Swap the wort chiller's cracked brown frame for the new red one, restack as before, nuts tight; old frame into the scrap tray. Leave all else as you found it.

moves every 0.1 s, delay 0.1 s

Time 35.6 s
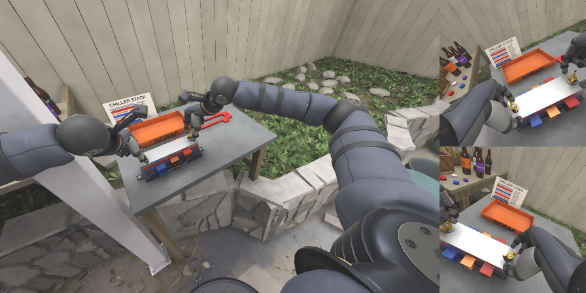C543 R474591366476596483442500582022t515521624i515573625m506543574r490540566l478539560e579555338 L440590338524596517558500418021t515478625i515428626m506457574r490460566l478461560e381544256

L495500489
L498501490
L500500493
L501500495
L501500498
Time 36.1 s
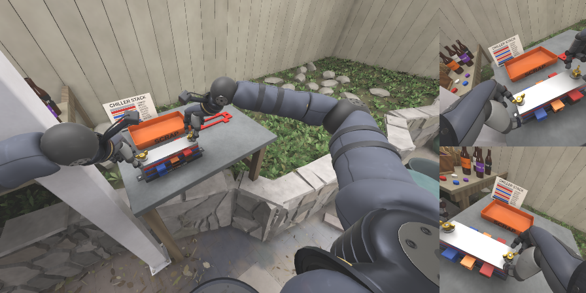C543 R475591366476596483442500582022t515521624i515573625m506543574r490540566l478539560e579555338 L438591334524596517558500418021t515478625i515428626m506457574r490460566l478461560e379544253

L499499504
L498499510
L500500516
L503502518
L503502512
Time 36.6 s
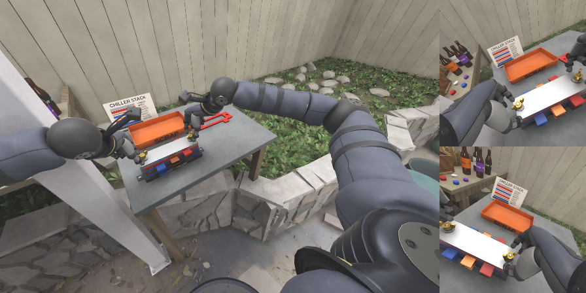C543 R475591366476596483442500582022t515521624i515573625m506543574r490540566l478539560e579555338 L438591340524596517558500418021t515478625i515428626m506457574r490460566l478461560e381545257

hold
hold
hold
hold
hold
Rt500507500i500491500 Lt500491500i500509500
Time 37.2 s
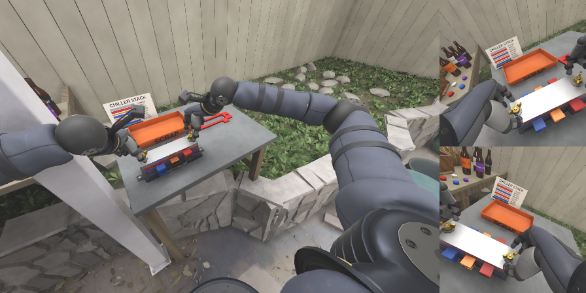C543 R474591366476596483442500582022t515521624i515573625m506543574r490540566l478539560e579555338 L439591341524596517558500418021t515478625i515428626m506457574r490460566l478461560e381545257

Rt500511500i500488500 Lt500487500i501513500
Rt500511500i500488500 Lt500496500i500506500
Rt500504500 Lt500493498i500506498m500500498r500500498l500500498
Rt500503500i500497500 Lt500497500i500503500m500499500r499500500l501500500
Rt500501500i500496499 Lt500497499i500504499m500500499
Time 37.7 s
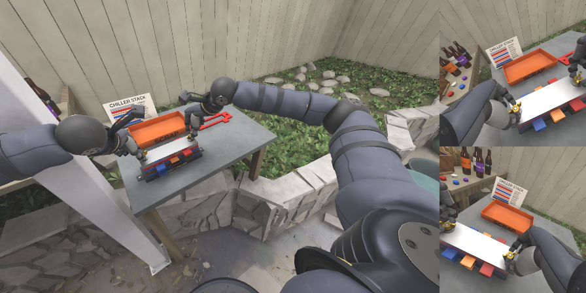C543 R474591366476596483442500582006t515531624i515560626m506543574r490540566l478539560e579555338 L439591341524596517558500418005t515468624i516439625m506456573r490460565l479461559e381545257

Rt501505499i501493498m500500498r500500498l501501498 Lt500496499i501506499m500500498r500499498l500500498
Rt501505498m500500497r500500497 Lm500500497r500500497l500500497
Rt500507498i501493498m500500497l501500497 Lt500494499i501506499m500500497
Rm500500497r500500497l500500498 Lm500500497r500500497l501499498
R500495500m500500497r500500497l500500498 L500495500m500500497l501499498
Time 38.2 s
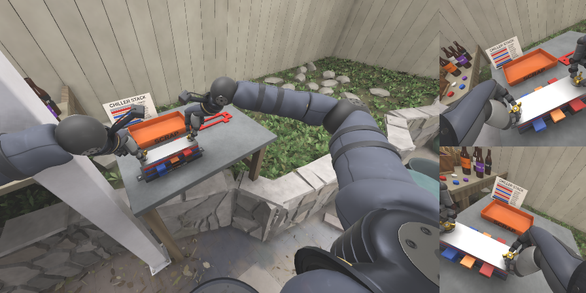C543 R475591366476596483442500582004t515532624i516559626m506544571r490540563l479539557e579555338 L439591341524596517558500418004t515468625i516441626m506456570r490460562l479461556e381545257

R500488500t501506499i501493498m500500497l500501498 L500487500m500500497r500499498l500499498
R506483502 L507483502500499500500
R518482505m500500498r500501498l500501498 L518484506500498500500t500495499i500504499r500499499
R532488510500499500500 L533488511500496500500t500496499i500503499e523488526
R543495515e532498485 L545495515500495500500m500500501e533491535
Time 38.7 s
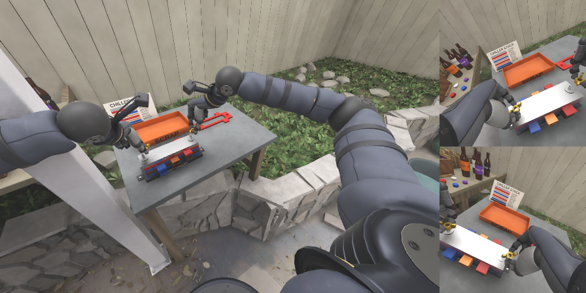C543 R482584368477596483442500581004t515532625i516558626m506544567r490541560l478541554e585553336 L446584343524595518560500420004t515468625i516440626m506456567r490459560l478460554e387540264

R550500518500499500500t500505499i501495499r500501500l501500500e535499481 L551500518500494500500t501497499r500500501l501500501e541494539
R551501518500499500500l501500501 L552501518500494500500i501503499m500500502r500500502e545496538
R551501517500498500500m500500501 L551501517500494500500l500501502e549497535
R551500517t500504499i500496499r500500501 L551501517500494500500t500495498i500505498l500500501e551499531
R551501518t500503499i500497499m500500502r500500502l500499501 L552501518501495500500t500494498i500506498m500500499r500500499l500500499e554499527
